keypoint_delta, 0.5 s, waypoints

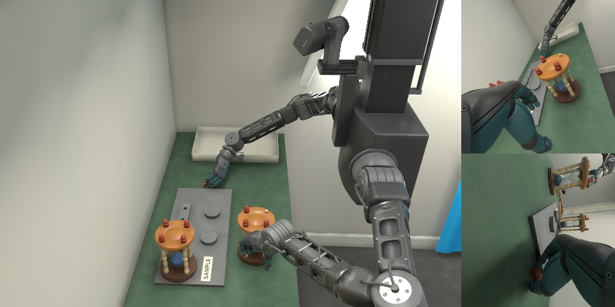R -117 1172 1505, -71 70 -5, 7 -1 -100, 15, tips 14 26 125, 15 68 125, 7 44 75, -10 40 66. L 73 1008 915, 0 100 1, 53 1 -85, 66, tips 15 -7 124, 21 -87 126, 4 -88 125, -12 -88 122. Base. Camera 1184, -1 56 83, 100 1 0

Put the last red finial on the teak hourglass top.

R499499499501500491500500508t501506500i500496500m500500500r500500500 L500500500502500496497500504t500501500i501500500m500500500r500500500
